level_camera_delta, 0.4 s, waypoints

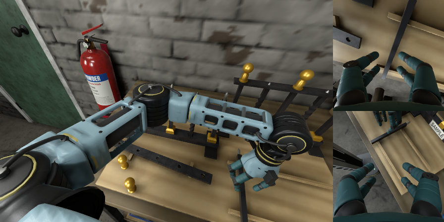R 405 357 15, -40 82 41, 72 0 70, 59, tips 18 -38 131, 19 37 131, -19 38 131, -19 -38 131. L 235 467 182, -7 100 -5, 100 7 1, 40, tips 18 28 131, 19 -28 131, -19 -28 131, -19 28 131. Base. Head 34 44. Camera 551, 0 69 72, 100 0 0

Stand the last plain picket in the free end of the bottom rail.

R499500500500500500501t500500500i500500500m500501500r500500500 L509514504505532492501t500500500i500499500m500499500r500501500 B500500500
